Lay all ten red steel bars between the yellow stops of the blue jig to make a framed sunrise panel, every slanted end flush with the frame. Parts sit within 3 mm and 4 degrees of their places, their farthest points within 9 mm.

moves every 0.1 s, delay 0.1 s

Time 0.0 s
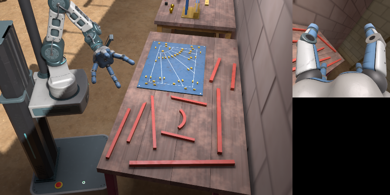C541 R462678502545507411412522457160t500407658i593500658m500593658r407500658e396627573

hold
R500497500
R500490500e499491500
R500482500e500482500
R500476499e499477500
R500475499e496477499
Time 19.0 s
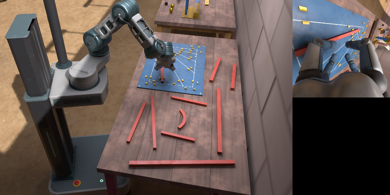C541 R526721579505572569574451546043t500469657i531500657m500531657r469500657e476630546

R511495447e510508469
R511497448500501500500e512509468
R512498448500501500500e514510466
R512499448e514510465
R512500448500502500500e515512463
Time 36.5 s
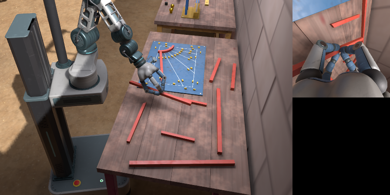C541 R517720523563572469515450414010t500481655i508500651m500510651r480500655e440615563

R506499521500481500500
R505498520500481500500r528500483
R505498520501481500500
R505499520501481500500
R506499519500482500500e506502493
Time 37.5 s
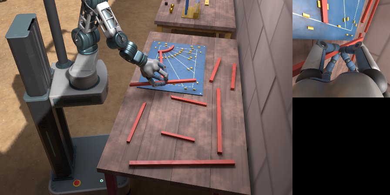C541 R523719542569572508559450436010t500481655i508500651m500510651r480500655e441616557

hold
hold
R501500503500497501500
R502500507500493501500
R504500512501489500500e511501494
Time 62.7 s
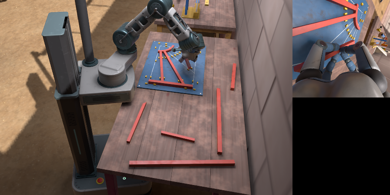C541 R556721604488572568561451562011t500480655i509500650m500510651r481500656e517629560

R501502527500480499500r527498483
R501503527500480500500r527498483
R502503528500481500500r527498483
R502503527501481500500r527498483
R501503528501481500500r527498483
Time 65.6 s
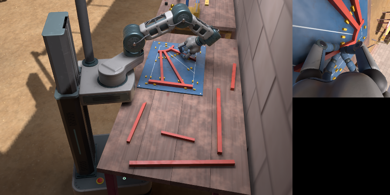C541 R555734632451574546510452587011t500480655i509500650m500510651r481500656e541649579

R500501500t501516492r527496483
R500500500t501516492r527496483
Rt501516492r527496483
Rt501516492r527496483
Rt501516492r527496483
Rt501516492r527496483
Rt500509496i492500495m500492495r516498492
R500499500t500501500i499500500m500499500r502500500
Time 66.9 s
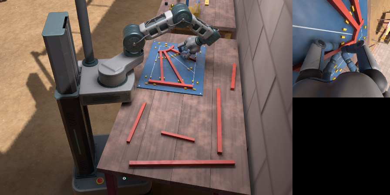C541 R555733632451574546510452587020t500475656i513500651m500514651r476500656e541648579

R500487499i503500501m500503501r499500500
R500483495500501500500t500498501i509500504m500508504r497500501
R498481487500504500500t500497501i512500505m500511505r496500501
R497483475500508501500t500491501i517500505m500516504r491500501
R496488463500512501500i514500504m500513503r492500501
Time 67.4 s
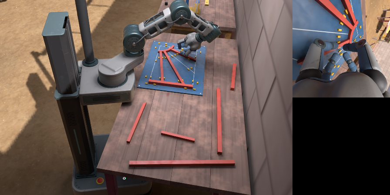C541 R554725627454574549515452587034t500472657i524500655m500524656r472500657e537641575

R495492453501515500500i510500502m500510502r493500501
R494494446500517500500
R493495443500518500500i503500500
R494496442500518500500r499500500e472486469
R494496442500518501500i501500500
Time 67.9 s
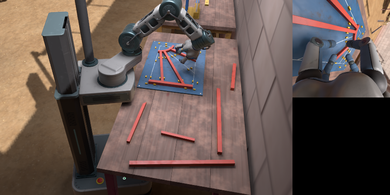C541 R552722603469573561539451578049t500466657i534500657m500534658r466500658e526631562

R493496443499518501500
R495497442499519501500
R494498442499519500500
R494498442500518500500
R494498443500518501500
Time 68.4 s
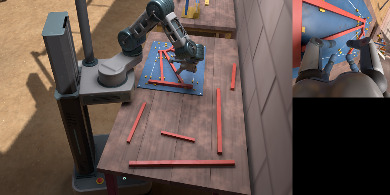C541 R550720573491573568563451561049t500466657i534500657m500534658r465500658e514625546

R494498443500519501500
R494498443500519500500
R494498443500518500500
R494499442500518500500
R494500443500519500500
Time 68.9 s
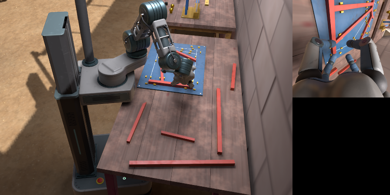C541 R547719540517572567581451533049t500466657i534500657m500534658r465500658e504624528

R493500443500519500500e485505475
R494500444500519501500
R494500444500519501500
R495501443500519500500
R494501443500518500500
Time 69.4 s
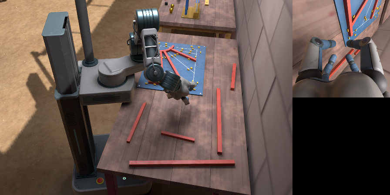C541 R544719510538572558587451503049t500466657i534500657m500534658r465500658e498626514

R494501444499518500500
R494502444499519500500
R494502444500520499500
R494502444500519499500
R494503444500519500500
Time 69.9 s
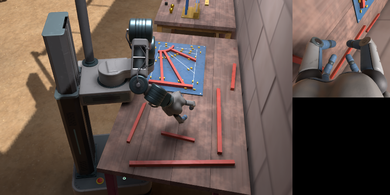C541 R542720483554572543584451477049t500466657i534500657m500534658r465500658e493629502

R494503444500519500500
R494503444500519499500
R495503444499519499500e490513480
R495504445499520500500e492513482
R495504446499520500500e493510480
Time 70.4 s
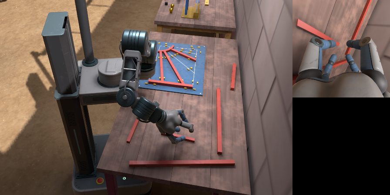C541 R539722450566572521570451448049t500466657i534500657m500534658r465500658e487635487

R495505447500518500500
R496506453500516500500
R497508463499513500500
R498507473499510500500
R499505484499506500500
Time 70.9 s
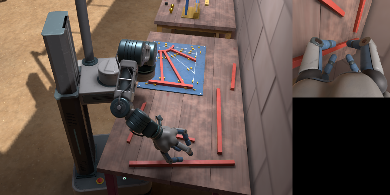C541 R537725429569572504555451432049t500466657i534500657m500534658r465500658e485639478

R500503493
hold
hold
hold
R499506501
R499512501
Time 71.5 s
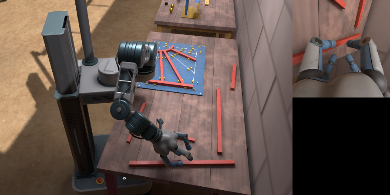C541 R537726426569572501553451431049t500466657i534500657m500534658r465500658e485641477

R500515500
R500515500m500499500r501500500
R500513500t500504499i493500498m500493498r508500498
R500509500t500504500i496500500m500495500r505500500
R500506500t500511500i489500500m500488500r512500500
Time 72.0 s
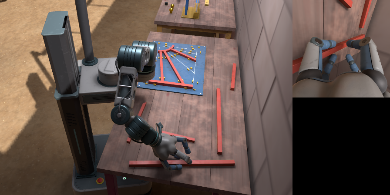C541 R537733426569572502553451431047t500467657i534500657m500533657r467500657e485644475

R500504500500501500500t500510501i491500501m500491501
Rt500505498i492500497m500491497r509500497
R500501500t500513492i478500488m500478487r524500487
Rt500522486i467500478m500467477r536500476
Rt500524486i469500479m500469478r537500475
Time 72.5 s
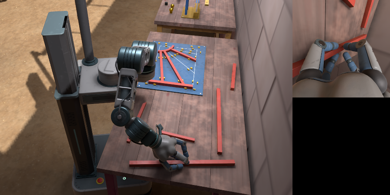C541 R537735426569572501552451430023t500476656i519500654m500518654r477500657e485645475

Ri478500484m500479484r537500474
Rt500523487
hold
hold
hold
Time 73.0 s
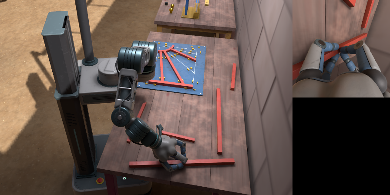C541 R537735426569572501552451430011t500478655i510500649m500508649r479500656e485645475

R500498500
hold
R499498501
hold
hold
R500499500
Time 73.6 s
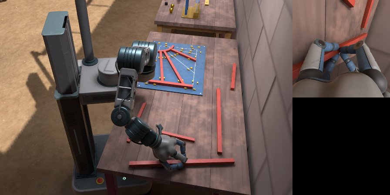C541 R537735426569572501552451430011t500478655i510500649m500508649r479500656e485645475

R500497500
R500493500
R500487500
R500481500
R500477505500498500500
R501478512500495499500
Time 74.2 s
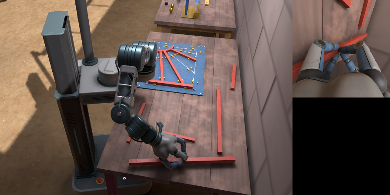C541 R537730426569572501552451430011t500478655i510500649m500508649r479500656e485642476

R503482523500491499500
R505488533500487500500
R506491542500484500500r537499473
R506494549500481500500
R505495553500480500500
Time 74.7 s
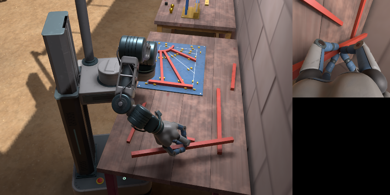C541 R539722439568572513563450441011t500478655i510500649m500508649r479500656e486636482

R505495556500480500500
R504496557501481500500e507495525
R502497556501482500500e506495527
R500497556500483500500e506493526
R500497556500483500500
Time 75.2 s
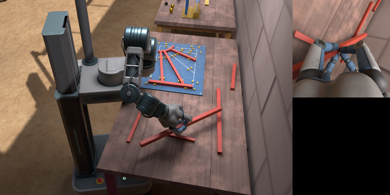C541 R541720472559572537580450468011t500478655i510500649m500508649r479500656e490631497

R499497556500484501500r537499473
R498497557500484501500r537499473
R496498556501485500500r537499473
R495498556501486500500r537499473
R494499555500487501500r537499473
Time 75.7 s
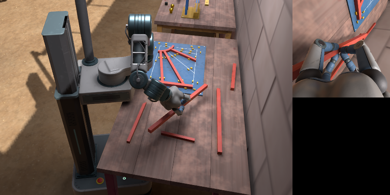C541 R539719502547572552586450491011t500478655i510500649m500508649r479500656e493626513

R493499556500487501500r537498473
R492499556500488500500r537498473
R491499555500489500500r537498473e501483531
R489499556500490500500r537498473e501483530
R489500555501490501500r537498473e498487531
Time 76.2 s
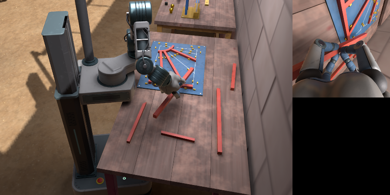C541 R535719528536572559586450508011t500478655i510500649m500508649r479500656e492620527

R487500555501491501500r537498473
R486500555500491501500r537498473
R486500554500492500500r537498473
R486501554500492500500r537498473e488495531
R484501554500493500500r537498473e483498530
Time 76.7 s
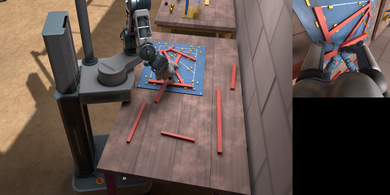C541 R528720560525572565584450523011t500478655i510500649m500508649r479500656e488614547

R483501554500494500500r537498473e480499529
R482501553500495500500r537498473e478500526
R482502553500495500500r537498473e478501523
R480502554500496500500r537498473e478502521
R479502553500496500500r537498473e479501519
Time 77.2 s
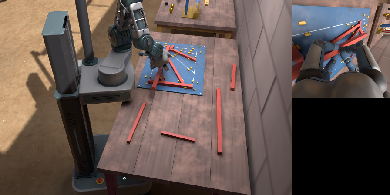C541 R520721586519572567581451531011t500478655i510500649m500508649r479500656e479614558

R480502549500497500500r537498473e482502517
R482503543501497500500r537498473e486503513
R486505534r537498473e490505508
R491505524500499500500r537498473e496504506
R495504514r537497473e500502504
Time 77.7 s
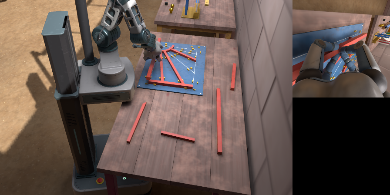C541 R509724611515572568580451535011t500478655i510500649m500508649r479500656e471616566

R499502505r537497473e501501502
Rr537497473e500501500
Rt501522488r537497473
Rr537497473
R500499500r537497473
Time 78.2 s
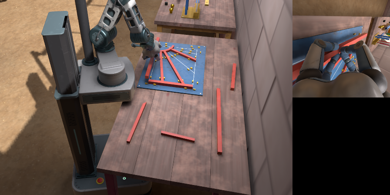C541 R508725613515572568580451535011t500477655i510500649m500508649r479500656e471616567

Rr537497473
R500502500500501500500r537497473
R500508500500502500500t501522488r537497473
R500511500500502500500t501522488r537497473
R500511500t501522488r537497473
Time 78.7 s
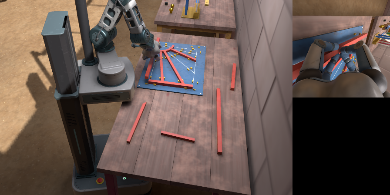C541 R509727614516572568580451534011t500477655i510500649m500508649r479500656e474617566

R500509499t501522488r537497473
R501508499t501522488r537497473
R502507499t501522488r537497473e505507497
R502506499t501522488r537497473e503506498
R501504499t501522488r537497473
